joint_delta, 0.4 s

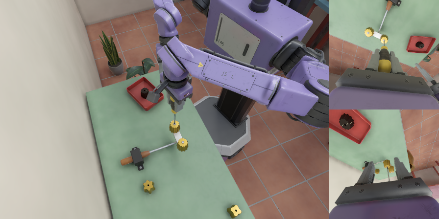R joints 141 42 59 126 -46 -60 30, 409 -44 206, 21 36 -91, -86 52 1, 56. L joints 121 30 79 91 -24 -117 -82, 493 95 258, 0 0 -100, -1 -100 0, 28. Torso joints 676. Base. Camera 713 376 823, -27 -43 -86, -81 58 -3

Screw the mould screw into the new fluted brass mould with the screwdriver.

L379507647494483374060472
